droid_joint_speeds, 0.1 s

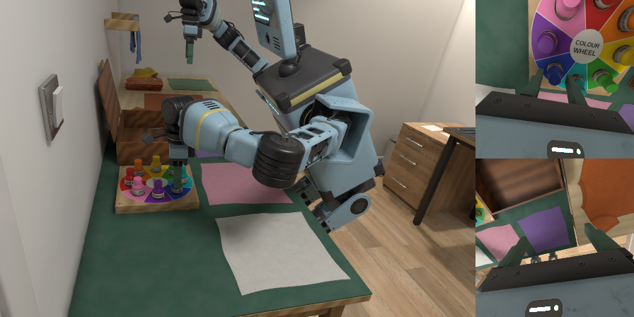R joints 160 44 -88 92 -61 114 -124, 468 -249 321, 0 0 -100, 0 -100 0, 110. L joints 129 50 -89 105 -86 94 -125, 519 252 69, 0 0 -100, 0 -100 0, 44. Torso joints 300. Base. Camera 547 1063 551, -21 -87 -44, -98 19 11

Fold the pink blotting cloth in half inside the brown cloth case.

[-0.03, 0.03, 0.00, 0.09, 0.00, -0.04, 0.05, 0.00, 0.05, -0.01, 0.04, -0.01, 0.05, 0.07, 0.00, 0.60, 0.000, 0.000, 0.000, 0.00]
